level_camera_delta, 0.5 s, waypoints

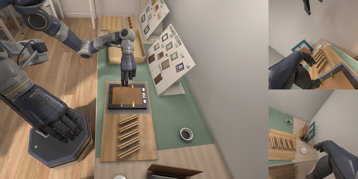R -181 410 189, 0 100 0, 89 0 -45, 96, tips 15 -12 123, 21 106 124, 4 106 125, -13 107 122, -28 104 102. L -6 587 506, 2 95 -31, -5 31 95, 46, tips 15 -16 124, 23 -77 125, 7 -78 125, -10 -40 66, -22 -39 59. Base. Camera 765, 6 79 61, 100 -8 0

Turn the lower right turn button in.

R500500500 L518449556501501500500t500500500i500500500m499499500r500500500l500500500 B500500500
